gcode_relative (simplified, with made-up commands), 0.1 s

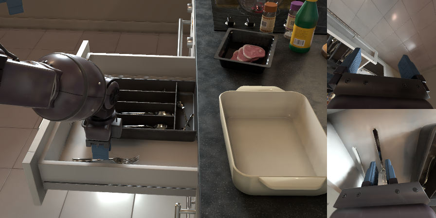R 572 -448 38, -5 3 -100, 60 80 0, 21. L 530 -2 276, 0 0 -100, 0 100 0, 94. Camera 304 -1110 678, 45 67 -59, 83 -56 1

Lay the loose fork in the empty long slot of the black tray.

T1 G91 G1 X0.7 Y-0.4 Z-3.3
